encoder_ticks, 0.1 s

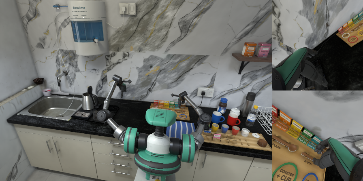R joints 127 32 -90 66 77 -74 39, 744 -175 79, 0 0 -100, 100 -4 0, 21, tips 14 29 125, 23 64 125, 6 64 125, -10 40 66, -22 39 59. L joints 143 61 -60 85 85 -115 22, 491 365 307, 0 0 -100, -100 0 0, 96, tips 15 12 123, 21 -106 124, 4 -106 125, -13 -107 122, -28 -104 102. Torso joints 89. Base. Camera -796 -23 1010, 88 18 -45, 20 -98 -1
3490,2407,1028,2801,2921,1206,2487,21,14,29,125,23,64,125,6,64,125,-10,40,66,-22,39,59,3675,2746,1361,3017,3017,738,2300,96,15,12,123,21,-106,124,4,-106,125,-13,-107,122,-28,-104,102,89,0,0,2048

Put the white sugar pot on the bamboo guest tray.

3493,2406,1031,2797,2923,1202,2483,24,15,26,125,23,67,125,6,67,125,-10,40,66,-21,39,59,3676,2746,1361,3016,3017,738,2300,96,15,12,123,21,-106,124,4,-106,125,-13,-107,122,-28,-104,102,89,0,0,2048
